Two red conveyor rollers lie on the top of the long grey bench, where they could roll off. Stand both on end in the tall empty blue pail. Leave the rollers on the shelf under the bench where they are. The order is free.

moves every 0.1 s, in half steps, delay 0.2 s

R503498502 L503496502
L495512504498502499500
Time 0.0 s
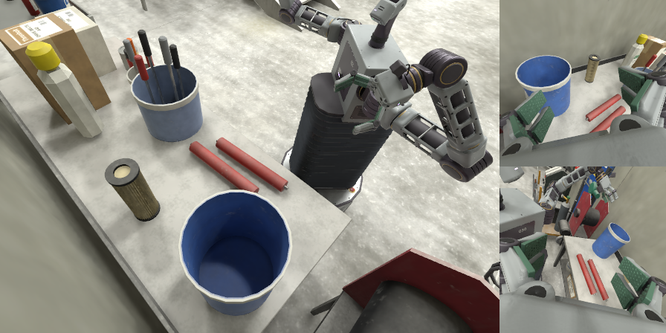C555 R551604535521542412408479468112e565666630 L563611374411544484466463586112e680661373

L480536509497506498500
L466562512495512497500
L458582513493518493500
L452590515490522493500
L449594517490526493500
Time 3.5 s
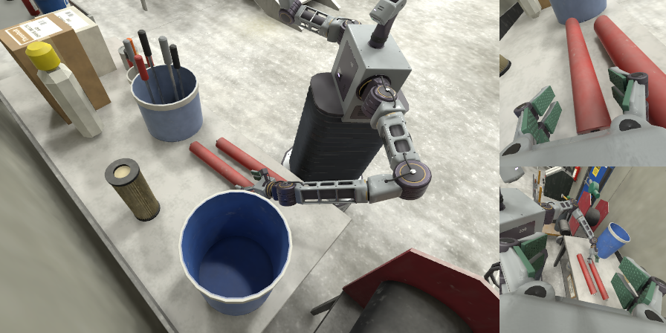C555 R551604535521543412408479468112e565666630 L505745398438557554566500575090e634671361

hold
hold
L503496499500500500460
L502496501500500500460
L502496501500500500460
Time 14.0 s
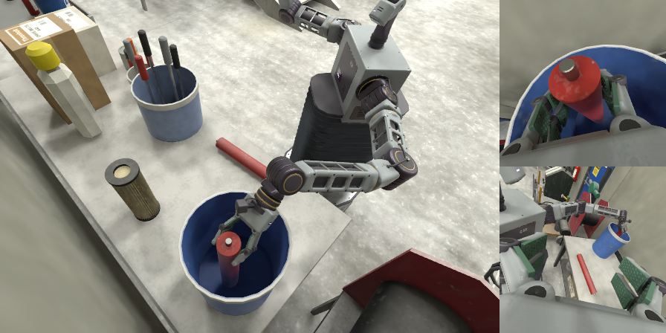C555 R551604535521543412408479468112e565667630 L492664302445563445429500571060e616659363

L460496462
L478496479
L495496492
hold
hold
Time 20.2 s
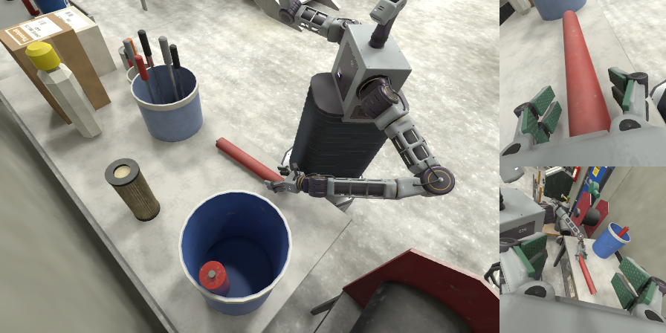C555 R551604535521542412408479468112e565666630 L538748408437557552563500577090e672692372

L502496501500500500460
L502496501500500500460
L501498503500500500460
L502498501500500500460
L502498501500500500490
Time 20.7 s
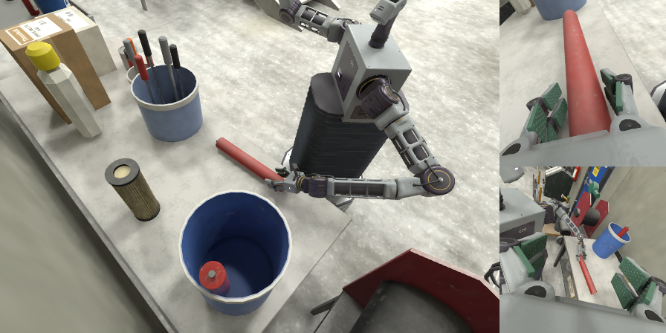C555 R551604535521542412408479468112e565666630 L538748409437557552564500577060e672692372

L502498501500500500490
L502498501500500500490
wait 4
L501476503e495482492
L498454503e492466487
L496424507e497470491
L497408508503500502500e503488499
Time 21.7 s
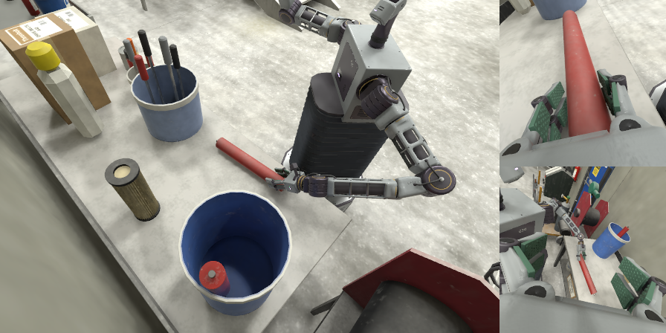C555 R551604535521543412408479468112e565666630 L538745408437558552563500577060e672688371

L497392508e503498502
L498380506503498502500e499498502
L496378507504498500500e495498497
L495382508e485496493
L493382510505498503500e482494491
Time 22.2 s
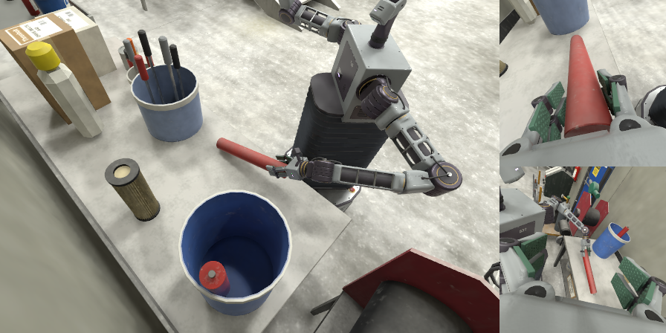C555 R551604535521542412408479468112e565666630 L536718410438559552563498578060e673685370

L492382512503496502500e474494488
L486386515503494502500e460490484
L480386520503494502500e456482479
L470388528502492504500e441474476
L462398537502492504500e430468476
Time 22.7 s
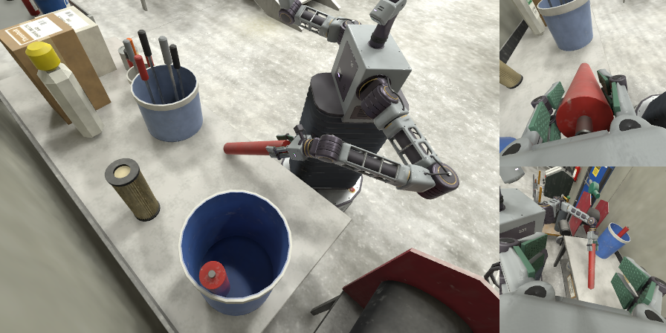C555 R551604535521542412408479468112e565666630 L532690413437559551560495580059e664682366

L450412548501492506500e420460477
L440424556502494504500e406456480
L437424557500492504500
L441416550498494506500
L459402531500494507500
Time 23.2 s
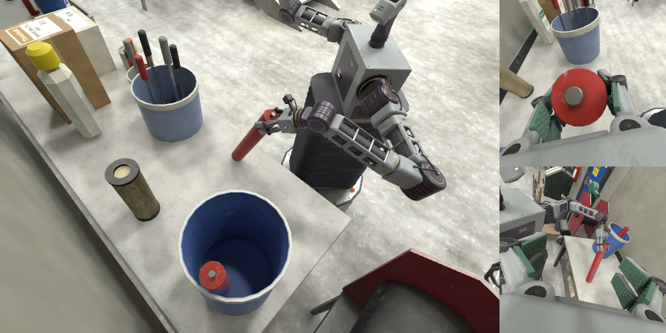C555 R551604535521543412408479468112e565666630 L517669425434559546554496584060e642671361

L475390510500494507500
L488384482499490509500
L495392463499486509500
L498396448501480510500
L499398440502478508500
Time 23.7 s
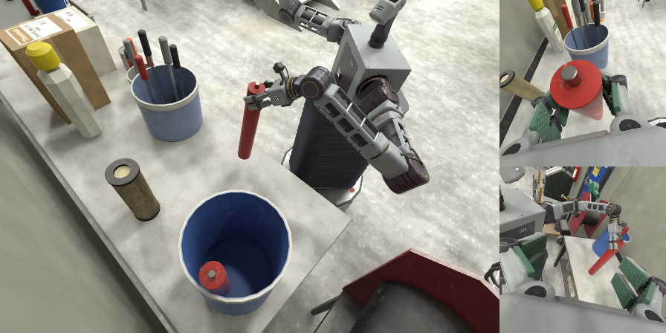C555 R551604535521542412408479468112e565666630 L510643425429559539548500588060e627661361

L498402437503478509500
L497402438503476509500
L497398438503476509500
L499400440504476512500e483470508
L500398438503476514500
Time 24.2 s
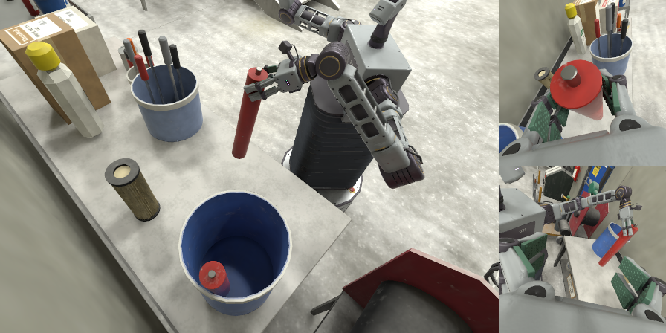C555 R551604535521543412408479468112e565666630 L508621410421556525531500595060e622657362

L500400438503476514500
L500398438503474514500
L499400440503474514500
L499400440501476513500
L499402440501478513500
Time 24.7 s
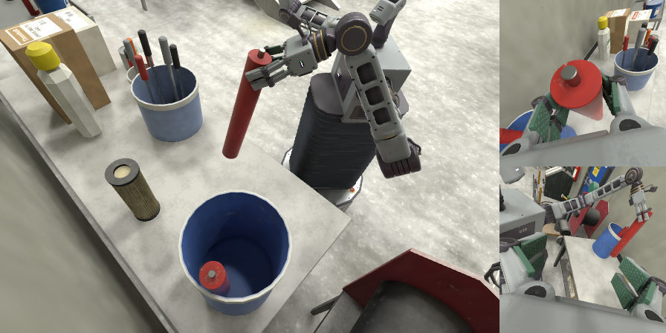C555 R551604535521543412408479468112e565666630 L507594391413549506506500600060e614646366

L500400438500476514500e480448523
L499404435499476513500
L500410426500476512500
L500424419499476509500
L500438407499474509500
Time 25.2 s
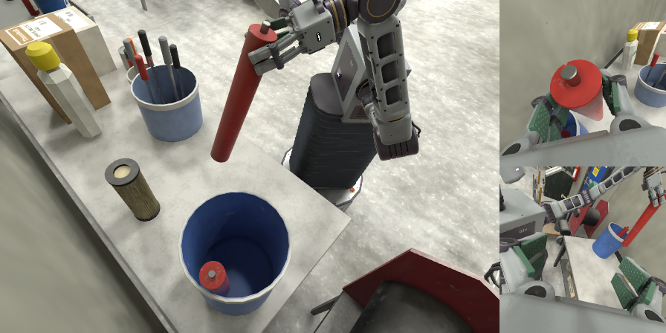C555 R551604535521542412408479468112e565666630 L505571372411544487485500599060e608632373

L500454400497474508500
L505468393497476508500
L505480396498478506500
L504488405500486504500
L504490419498492506500
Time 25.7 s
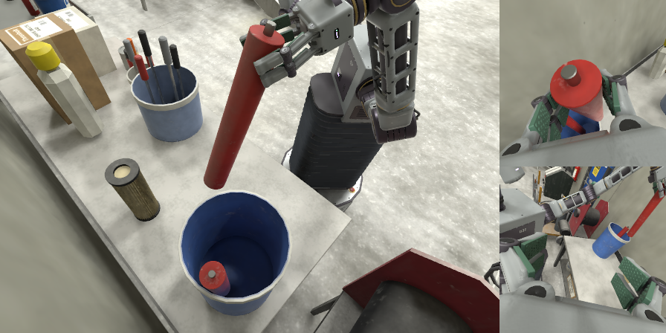C555 R551604535521542412408479468112e565666630 L505562347415542469466500594060e605624379

L505490437
L506488454
L504488479
L504490498
hold
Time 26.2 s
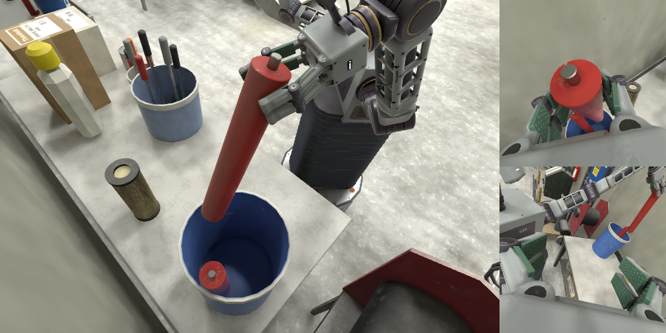C555 R551604535521543412408479468112e565666630 L506562327416542465461499592060e603619383

L503490507
hold
L504490505497500505500
L501502503
L497522501
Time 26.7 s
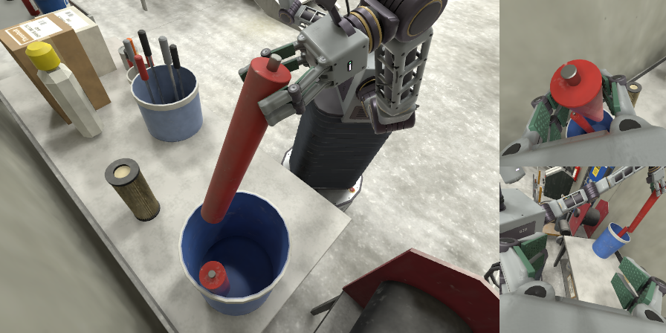C555 R551604535521543412408479468112e565666630 L506562328416541464461499592060e603619383

L492550497
L487574494499502502500
L484590492499502497500e518560457
L483592494502502494500e516550468
L485592497504500491500e511542476
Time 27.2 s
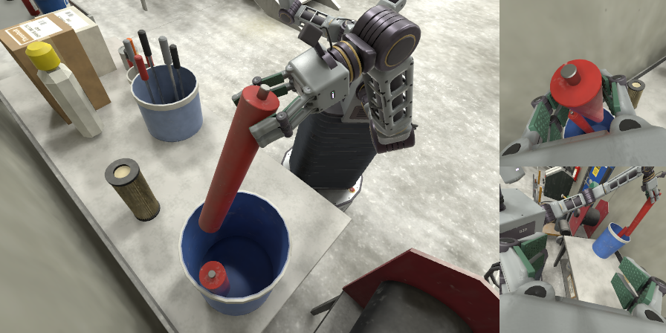C555 R551604535521543412408479468112e565666630 L502576326416541464461500592060e606630375

L485590497505500489500e505534482
L485590497506500487500
L486592496504500486500
L489594495504500486500
L491594496506500487500
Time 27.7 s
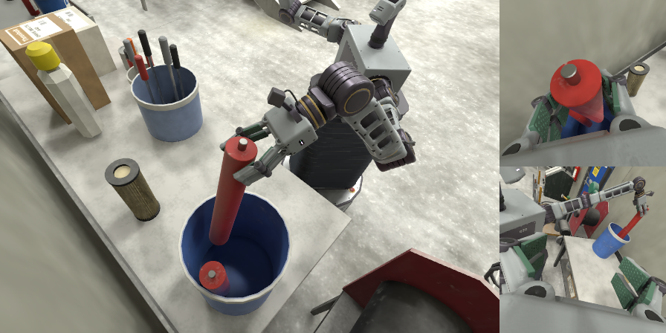C555 R551604535521542412408479468112e565666630 L497604324422553467461499592060e610642368

L493590500505502489500
L494592501504500491500
L497592501502500494500
L499590502
L503588502
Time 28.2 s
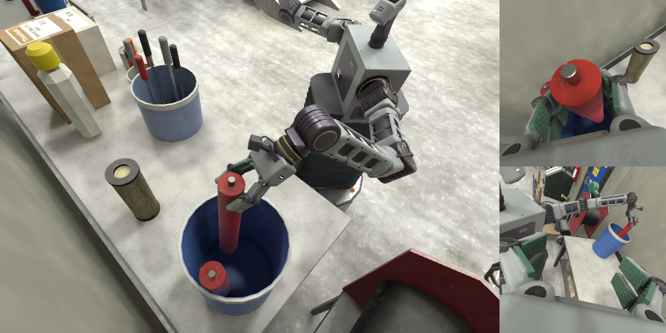C555 R551604535521543412408479468112e565666630 L493634322428562469461500592060e615654364

L505578503
L505570503
L505560503
L504548505
L505534503
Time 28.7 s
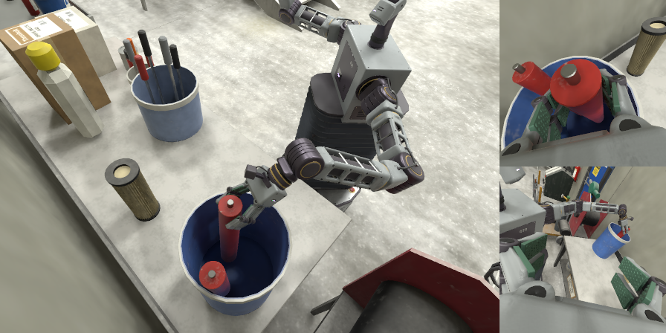C555 R551604535521543412408479468112e565666630 L492658322428562470461500592060e624663361

L489520498
L464508486
L440498478500500500500e425468513
L433500475e419466519
L448502478e434476517
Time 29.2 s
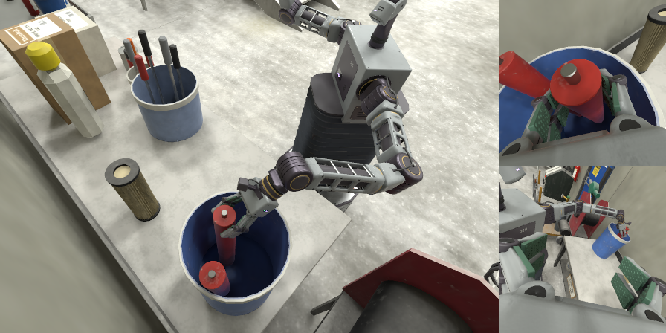C555 R551604535521543412408479468112e565666630 L485665319429564471461499592060e618661363

L479504489e466492509
Re502496501 Le489498502
hold
hold
hold
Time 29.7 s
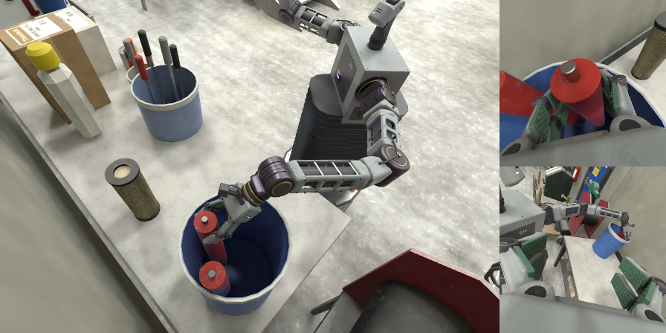C555 R552604535521543412408479468112e565666630 L478665316428563470461499592060e611658365

L499508502498500496520
hold
hold
hold
hold
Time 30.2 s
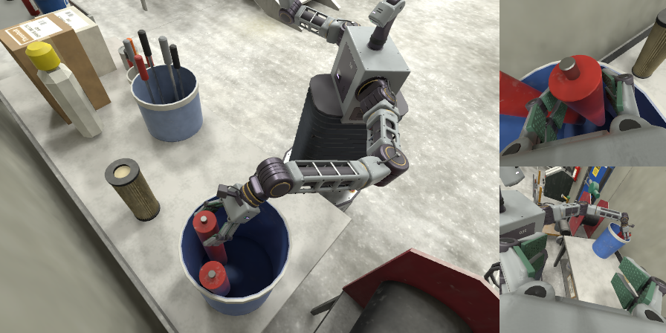C555 R551604535521542412408479468112e565666630 L478666316430564470461500592080e610658365

hold
L515486507
L533470515499500502500
L559452524500500504500
L578440534500500504500
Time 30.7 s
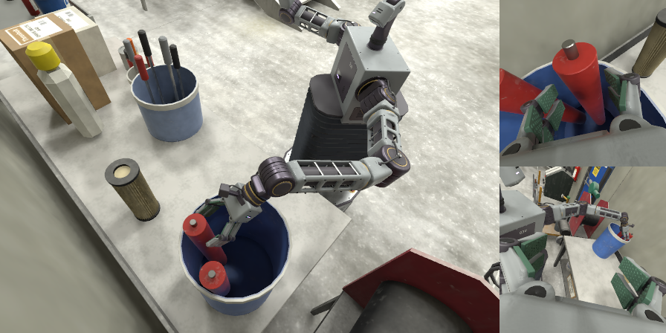C555 R551604535521542412408479468112e565666630 L481664317429564470461501592080e613659364

L589436539498500503500
L594436542498500503500
L595444540500500504532
L599450542500500504500
L595458540498500503500
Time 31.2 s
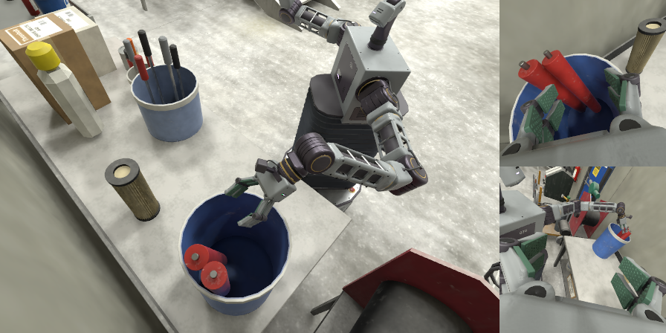C555 R551604536521542412408479468112e565666630 L503649326426560468461500592080e631667361

L588464538
L572472532499500502500e527526503
L553480525
L534486517
L518492509
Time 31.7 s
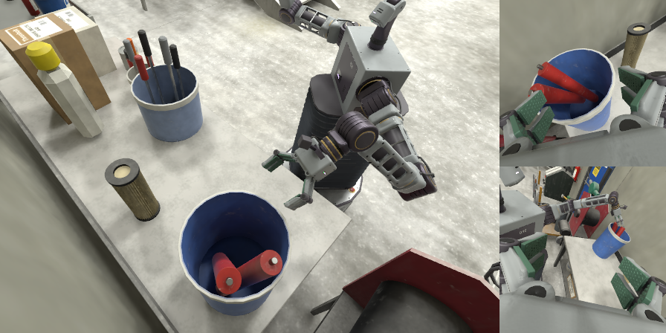C555 R551604535521542412408479468112e565666630 L523641335425557467460500592112e642675361

hold
hold
hold
hold
hold
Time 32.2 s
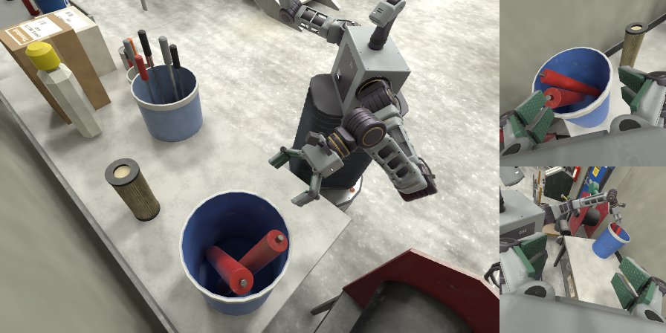C555 R551604535521542412408479468112e565666630 L525640336425557468461500592112e642675361

hold
hold
hold
hold
hold
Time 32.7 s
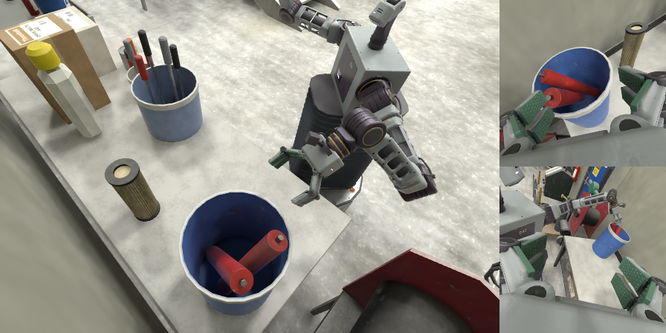C555 R551604535521542412408479468112e565666630 L525640336425558468461500592112e642675361

hold
hold
hold
hold
hold
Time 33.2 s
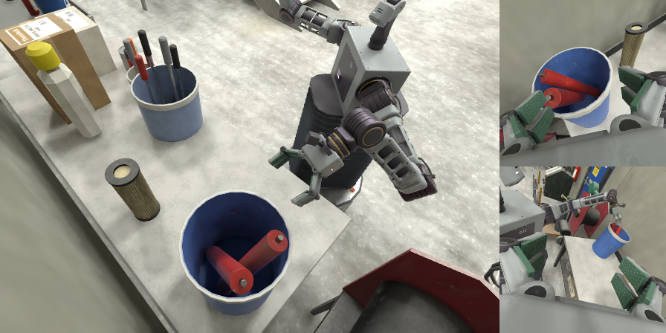C555 R551604535521542412408479468112e565666630 L525640336425558468461500592112e642675361

done
